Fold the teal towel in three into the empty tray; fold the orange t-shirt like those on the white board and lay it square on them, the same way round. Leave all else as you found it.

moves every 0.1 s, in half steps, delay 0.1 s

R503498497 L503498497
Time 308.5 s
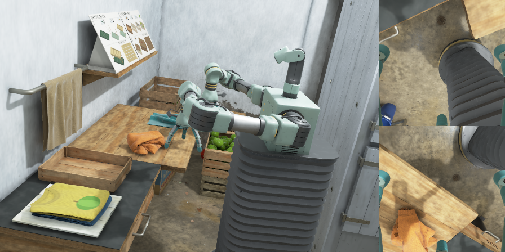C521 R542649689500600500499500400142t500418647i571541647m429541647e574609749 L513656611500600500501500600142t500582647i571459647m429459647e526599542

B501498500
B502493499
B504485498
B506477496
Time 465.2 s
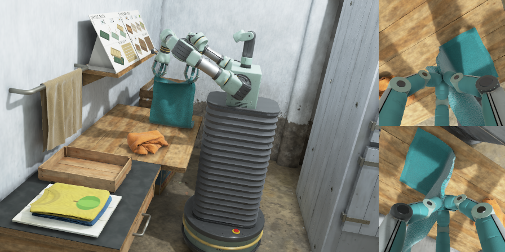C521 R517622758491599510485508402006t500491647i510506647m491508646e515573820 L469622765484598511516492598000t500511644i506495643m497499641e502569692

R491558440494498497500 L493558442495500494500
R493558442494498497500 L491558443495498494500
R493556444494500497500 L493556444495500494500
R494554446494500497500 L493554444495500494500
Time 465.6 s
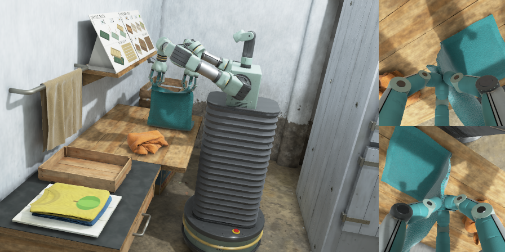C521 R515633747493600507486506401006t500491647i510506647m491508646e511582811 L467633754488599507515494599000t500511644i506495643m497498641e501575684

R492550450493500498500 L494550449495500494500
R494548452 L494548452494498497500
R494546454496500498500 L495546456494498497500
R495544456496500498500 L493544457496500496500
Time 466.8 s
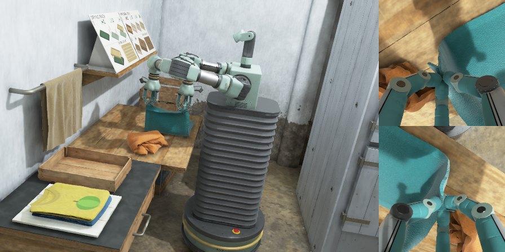C521 R512654727497600501486500401006t500491647i510506647m491508646e509598796 L464654733495600501514499599000t500511644i506495643m497498641e501586672

hold
hold
R503498503 L501496504
R503498506 L503496506
hold
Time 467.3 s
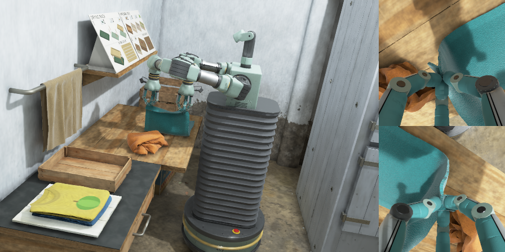C521 R512654727497600501486500401006t500491647i510506647m491508646e509598796 L464654734495600501514500599000t500511644i506495643m497498641e501586672

L504496504
hold
hold
hold
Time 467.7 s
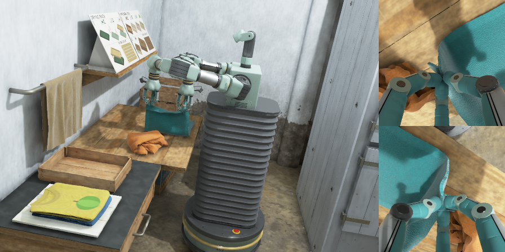C521 R512654727497600501486500401006t500491647i510506647m491508646e509598797 L464654734495600501514500599000t500511644i506495643m497498641e501586673

hold
hold
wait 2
R503504497497498500500 L503504497497500500500
R502512493494498500500 L502512493494500500500
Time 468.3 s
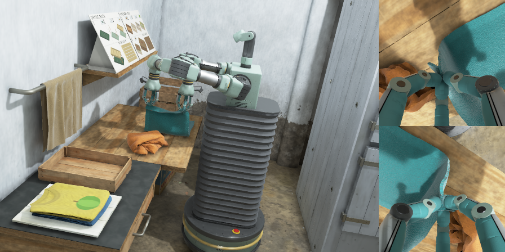C521 R512654727497600501486500401006t500491647i510506647m491508646e509598797 L464654734495600501514500599000t500511644i506495643m497498641e501586673

R501518489494500500500 L501520489493500498500
R501522489492500500500 L499522490492498500500
R500524492492500500500 L500526492492498500500
R502528496489500499500 L502528496490500501500
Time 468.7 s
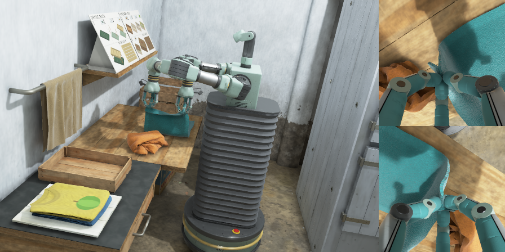C521 R511658725497600497486496401006t500491647i510506647m491508646e509602796 L463658732496600497514504599000t500510644i506495643m497498641e500587673

R503528506487500501500 L503530503489500499500
R505530512486500502500 L504528513487500501500
R506530524486500502500 L506528524484500501500
R506530533486500502500 L507530534484500501500
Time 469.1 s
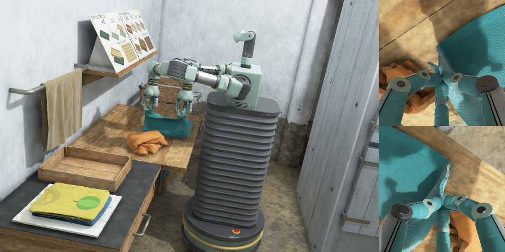C521 R512664725497599489486489402006t500491647i510506647m491508646e508609801 L463664732496599490514511598000t500510644i506494643m497498641e499589677

R507532540484500501500 L508532539484500501500
R507532540484500501500 L508532539484498501500
R508532539487500501500 L508530539487500501500
R507530537489500502500 L508530539487500501500
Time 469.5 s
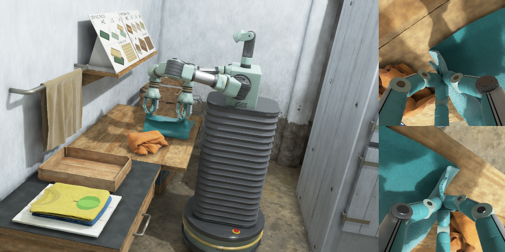C521 R512671733496598479486478403006t500491647i510506647m491508646e507619814 L464670739496598479513521597000t500510644i506494643m497498641e495591691

R510532537490498501500 L508532539490500501500
R508532539489500499500 L508532539489500499500
R508532539489500499500 L507530537489500499500
R505530538489500499500 L507530537489500499500
